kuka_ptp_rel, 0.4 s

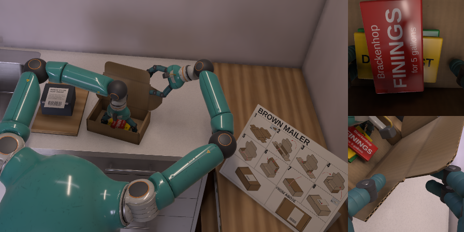R joints 116 64 -63 74 140 -73 -16, 584 -65 1109, -3 82 -57, 58 48 66, 48, tips 0 -33 145, 12 32 147, -12 32 147. L joints 128 47 -82 105 -83 86 -2, 472 14 929, 15 2 -99, 3 -100 -1, 107, tips 0 62 145, 12 -62 147, -12 -63 147. Torso joints 381. Base. Camera -697 -504 2246, 70 18 -69, 34 -94 9

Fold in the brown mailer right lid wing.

R: PTP_REL {A1 -1.67, A2 -2.30, A3 4.51, A4 1.95, A5 -3.79, A6 0.31, A7 -14.74}
R: GRIP(48.6)
L: PTP_REL {A1 -0.02, A2 -0.16, A3 -0.03, A4 -0.26, A5 -0.03, A6 0.01, A7 -0.12}
L: GRIP(106.5)
L: SET_thumb({thumb_x 0.0, thumb_y 1.1, thumb_z 0.6})
L: SET_middle({middle_x 0.0, middle_y 1.0, middle_z 0.4})
